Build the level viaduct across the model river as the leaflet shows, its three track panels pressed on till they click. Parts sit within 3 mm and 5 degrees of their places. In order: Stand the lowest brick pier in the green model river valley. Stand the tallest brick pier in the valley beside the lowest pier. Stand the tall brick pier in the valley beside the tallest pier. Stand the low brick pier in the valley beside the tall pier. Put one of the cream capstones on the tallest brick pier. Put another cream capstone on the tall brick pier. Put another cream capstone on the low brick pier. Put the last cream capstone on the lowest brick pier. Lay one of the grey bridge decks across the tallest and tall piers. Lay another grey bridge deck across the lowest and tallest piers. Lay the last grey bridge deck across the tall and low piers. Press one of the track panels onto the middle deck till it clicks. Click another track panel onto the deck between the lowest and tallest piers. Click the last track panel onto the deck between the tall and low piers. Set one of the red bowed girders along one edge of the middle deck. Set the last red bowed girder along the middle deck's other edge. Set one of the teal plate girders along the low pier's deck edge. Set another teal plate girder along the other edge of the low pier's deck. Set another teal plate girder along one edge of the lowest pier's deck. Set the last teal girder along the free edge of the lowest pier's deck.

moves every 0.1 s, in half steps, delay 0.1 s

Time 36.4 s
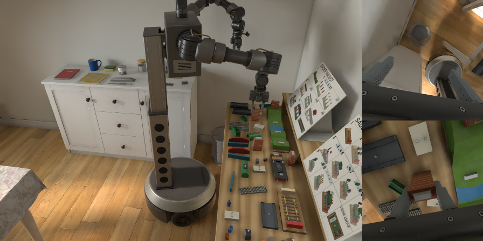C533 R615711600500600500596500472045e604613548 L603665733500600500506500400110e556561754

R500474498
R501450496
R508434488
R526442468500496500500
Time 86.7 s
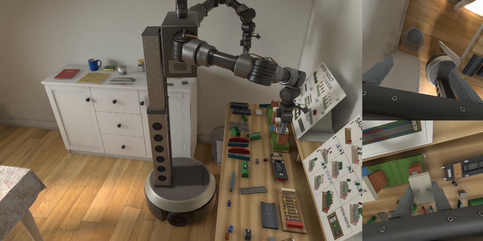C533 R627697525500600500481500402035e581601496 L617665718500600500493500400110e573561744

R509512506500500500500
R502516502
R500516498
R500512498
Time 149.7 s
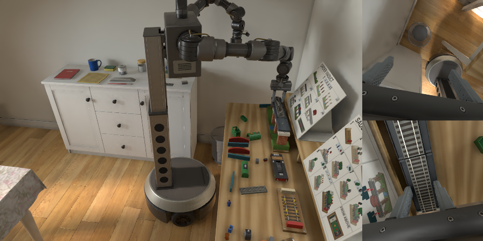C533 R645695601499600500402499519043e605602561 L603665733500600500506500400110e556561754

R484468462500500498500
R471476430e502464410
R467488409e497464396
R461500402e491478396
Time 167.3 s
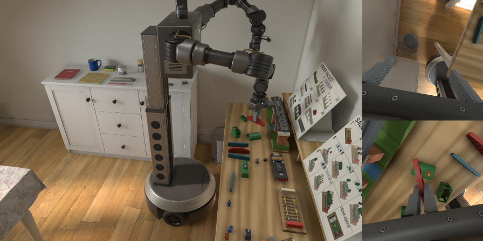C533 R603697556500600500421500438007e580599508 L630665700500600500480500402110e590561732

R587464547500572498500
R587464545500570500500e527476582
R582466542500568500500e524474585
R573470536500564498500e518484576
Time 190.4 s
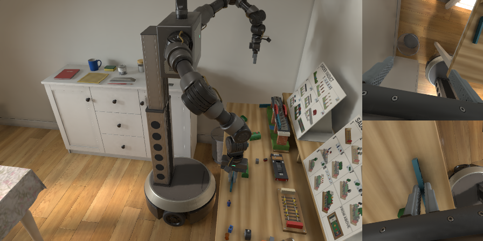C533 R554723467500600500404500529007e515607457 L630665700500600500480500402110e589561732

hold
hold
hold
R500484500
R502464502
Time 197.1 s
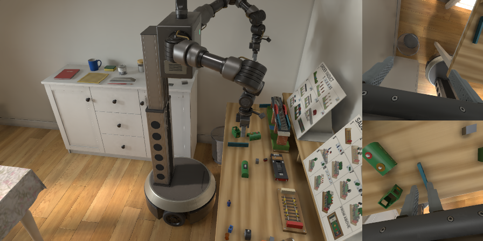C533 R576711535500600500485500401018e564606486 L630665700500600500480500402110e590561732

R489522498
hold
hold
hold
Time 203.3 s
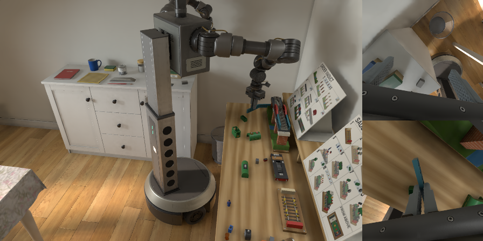C533 R611705602500600500562500421007e628600555 L550665768500600500544500410110e499561769

R573438499500446500500
R575436499500444500500
R573440497500444500500e496444493
R567452498500448500500
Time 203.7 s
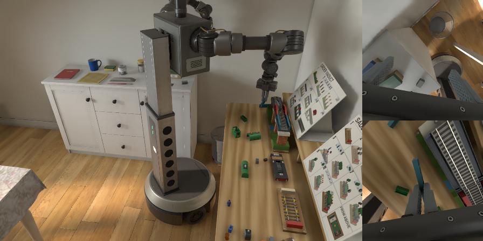C533 R627692602500600500587500451007e628589551 L550665767500600500544500410110e499561769

R557470498500456500500
R535498499500474500500
R516518501
R504518499
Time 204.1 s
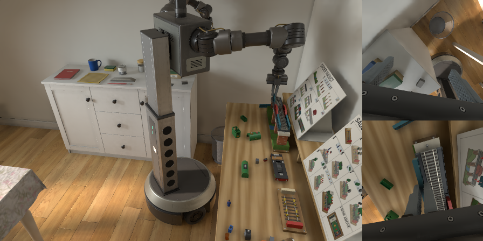C533 R638686602500600500598500480007e627583551 L550665768500600500544500410110e499561769

hold
hold
R498500500
hold
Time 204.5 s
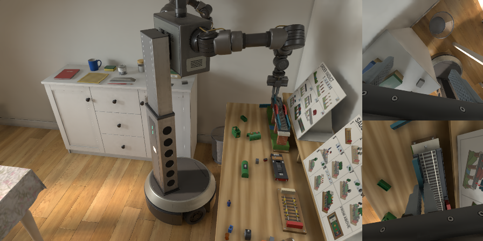C533 R639688602500600500598500480007e628584552 L550665767500600500544500410110e499561769

R500504500
R498508502500498500500
R498514502
R500520500
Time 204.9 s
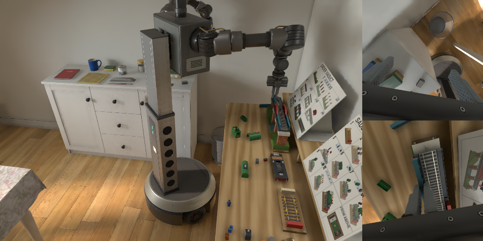C533 R639689602500600500598500481007e628585552 L550665767500600500544500410110e499561769

R500520500
R500512500
R500506500
hold
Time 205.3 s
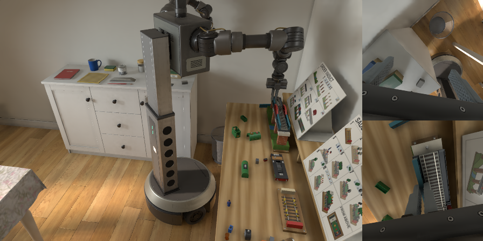C533 R639692602500600500598500481007e628587553 L550665767500600500544500410110e499561769

hold
hold
R500502498500500500511
hold
hold
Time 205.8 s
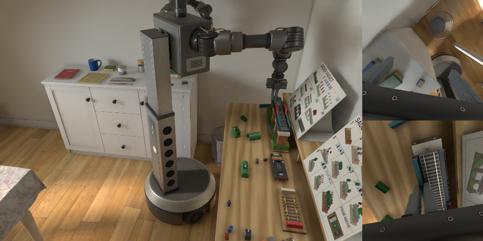C533 R639692602500600500598500481007e628587553 L550665767500600500544500410110e499561769

hold
hold
R500498500
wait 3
R500486502
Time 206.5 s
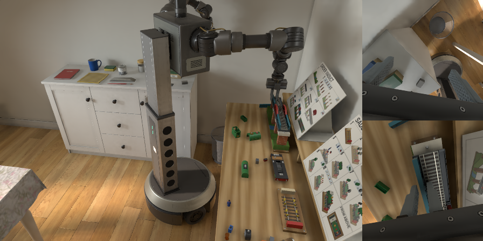C533 R639692602500600500598500481018e628587553 L550665767500600500544500410110e499561769

R503470505500504500500
R510464518500518500500
R515470532500534500500
R520484545500550500500
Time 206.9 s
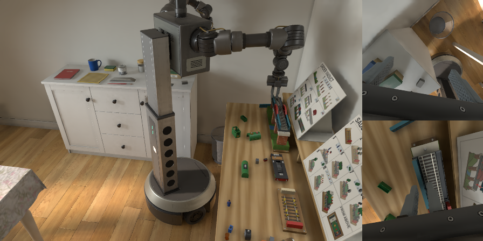C533 R640688604500600500597500476018e628585554 L550665767500600500544500410110e499561769

R524498554500562500500
R528508555500568500500
R529516559500568500500
R529530559500566500500e500534567
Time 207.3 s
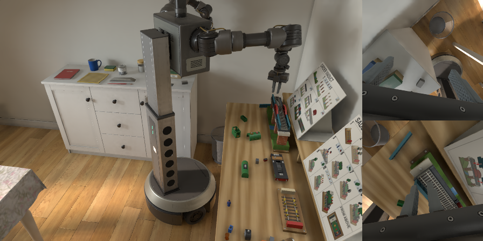C533 R645686614500600500578500437018e629587563 L550665768500600500544500410110e499561769

R529546559500568500500e497542574
R528564557500564498500e491560573
R526580556500560498500e483572575
R525586552500558498500
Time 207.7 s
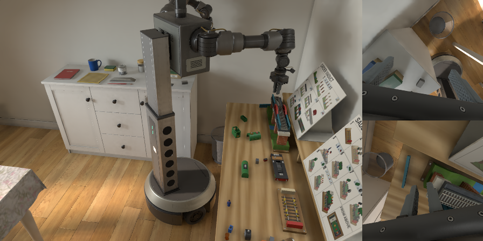C533 R651695627500600500539500408018e628597579 L550665767500600500544500410110e499561769

R524580546500554498500
R518562535500540498500
R511540522502526498500
R506518509502512498500
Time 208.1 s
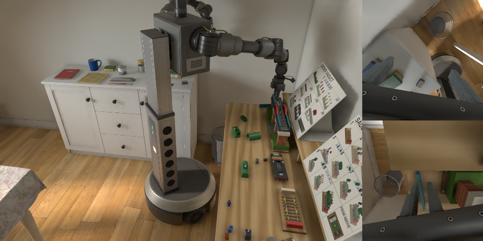C533 R655712637499600500502500400018e622612596 L550665768500600500544500410110e499561769

R502506502
hold
hold
R488500500
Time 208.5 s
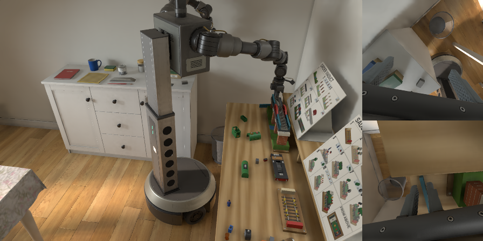C533 R656714638500600500496500400018e620615598 L550665767500600500544500410110e499561769

R474500501
R453500502
R441498502
R447498501
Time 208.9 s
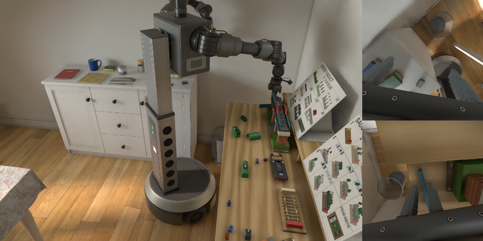C533 R649714639501600500496500400018e623614592 L550665768500600500544500410110e499561769

R464500501
R482500500
hold
hold
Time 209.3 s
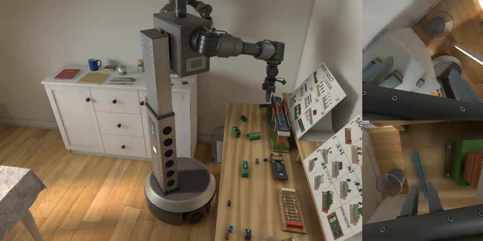C533 R642714639501600500496500400018e623614590 L550665767500600500544500410110e499561769

hold
R504510501500498500500
R508520500
R508532500
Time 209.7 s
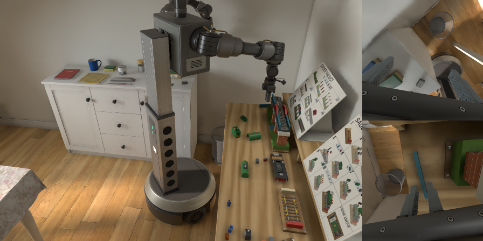C533 R643715639500600500497500400018e623614590 L550665767500600500544500410110e499561769

R506538501498500502500
R502534500
R502522500
hold
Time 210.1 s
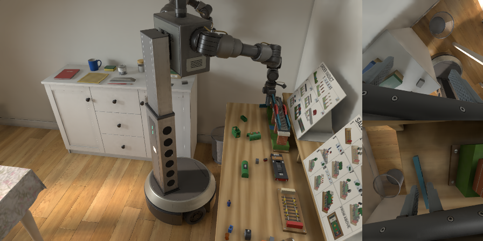C533 R644722639499600499497499400018e620619594 L550665768500600500544500410110e499561769

R500502500
hold
R500500500500500500482
hold
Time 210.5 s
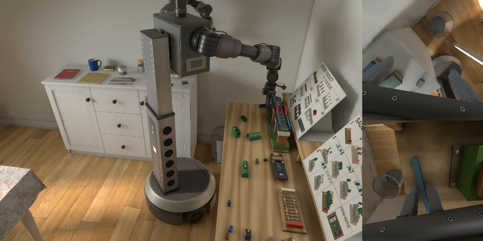C533 R644723639499600499497499400018e620620595 L550665767500600500544500410110e499561769

hold
hold
hold
hold
R500484500502500498500
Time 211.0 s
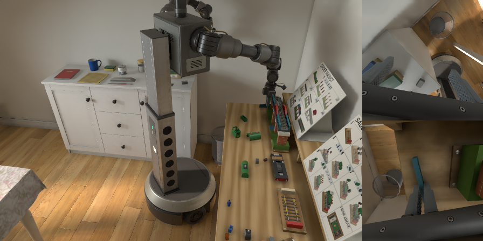C533 R644723639499600499497499400007e620620595 L550665767500600500544500410110e499561769

R500464500
R501432494
R500412488500496502500
R504400473500476502500
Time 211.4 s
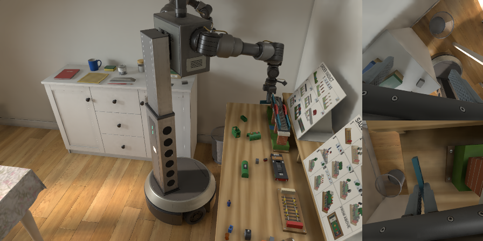C533 R644713638501600500497500400007e623615591 L550665768500600500544500410110e499561769

R506402458498454500500
R507406447498444500500
R508412441500440502500e515420436
R509426435500436502500
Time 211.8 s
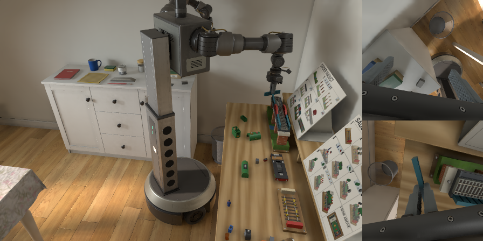C533 R646691628501600501535500406007e628595575 L550665768500600500544500410110e499561769

R508446431498432502500
R510468429498430500500
R510484429500428500500
R510494430500430500500
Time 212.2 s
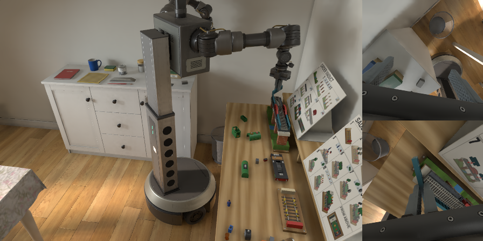C533 R648683615500600500572500431007e629587565 L550665767500600500544500410110e498561769

R510498432500432500500
R508506441500438500500
R505514456500450500500
R503524473498470500500
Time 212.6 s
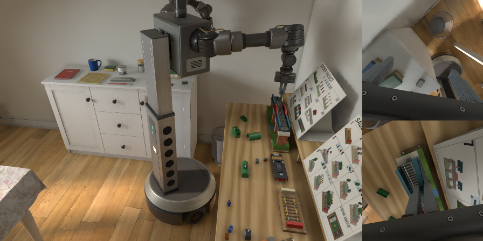C533 R650683602500600500596500472007e628584553 L550665767500600500544500410110e498561769

R503530485e502510498
R501522496500498500500e501506506
Re500502502
hold
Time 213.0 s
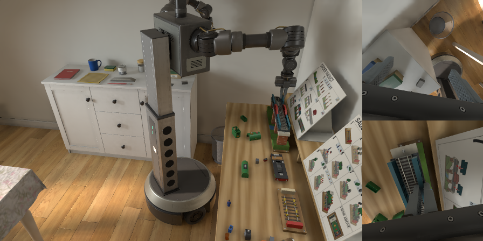C533 R650688599500600500598500481007e628586552 L550665768500600500544500410110e499561769

hold
R500504498
R500510500
R500518502
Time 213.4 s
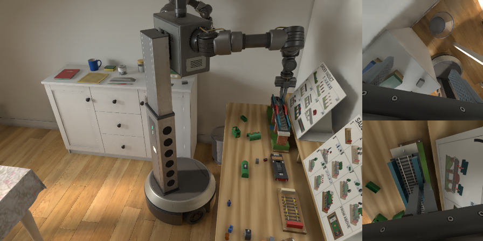C533 R650689599500600500598500481007e628586552 L550665767500600500544500410110e499561769

R498522502
R498518500
R500508500
hold
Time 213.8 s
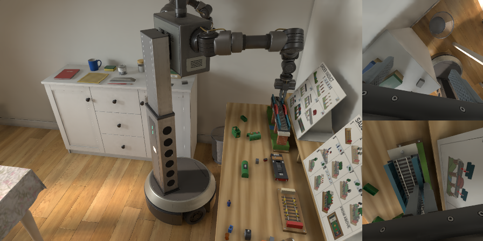C533 R650692599500600500598500481007e628589553 L550665767500600500544500410110e499561769

hold
R500502498
hold
R500502498500500500511
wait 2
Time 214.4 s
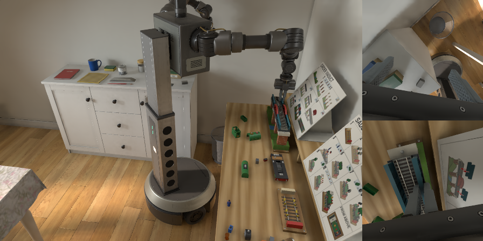C533 R650693599500600499598500481018e628589553 L550665767500600500544500410110e499561769

hold
hold
hold
R500484500
R496468501
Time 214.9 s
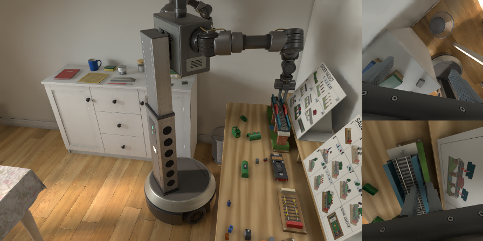C533 R650692599500600500598500481018e628588553 L550665767500600500544500410110e499561769

R478448504
R455440509
R428454515
R406478518
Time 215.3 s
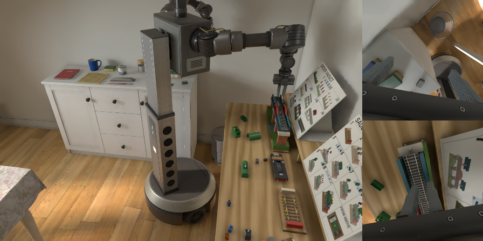C533 R645683600500600500598500481018e627583550 L550665767500600500544500410110e499561769

R398492519e501492504
R398494521500500502500e502492518
R398496521e504494528
R398496521
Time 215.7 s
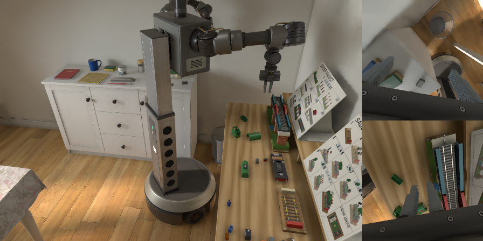C533 R625680604501600500598499481018e627580551 L550665767500600500544500410110e499561769

R398494521
R406494518
R429496513
R455498507
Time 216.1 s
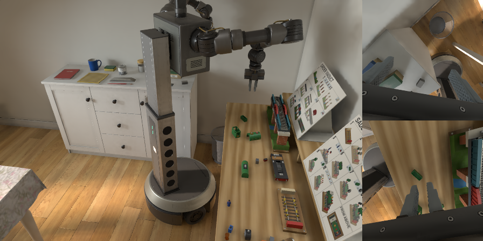C533 R602678609501600500598500481018e628580563 L550665768500600500544500410110e499561769

R478500504
hold
hold
hold
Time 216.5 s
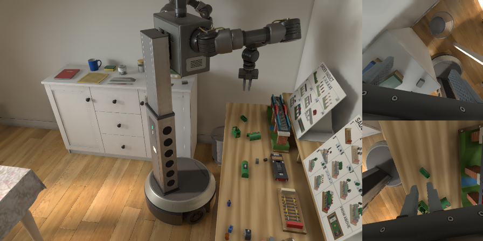C533 R597678609500600500598500481018e628580566 L550665768500600500544500410110e499561769

hold
hold
hold
hold
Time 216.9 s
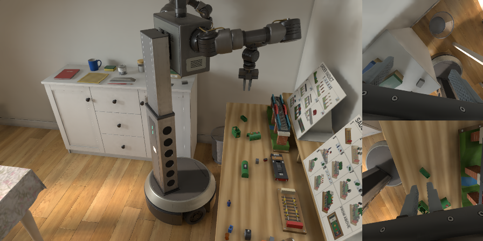C533 R597678610500600500598500481018e628580566 L550665768500600500544500410110e499561769

hold
hold
hold
hold
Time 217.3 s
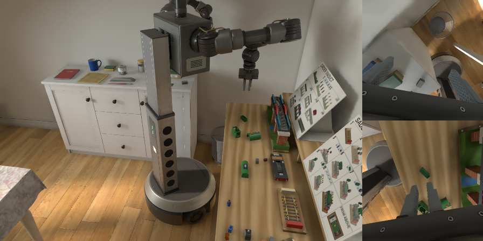C533 R598678609500600500598500481018e628580566 L550665767500600500544500410110e499561769

done
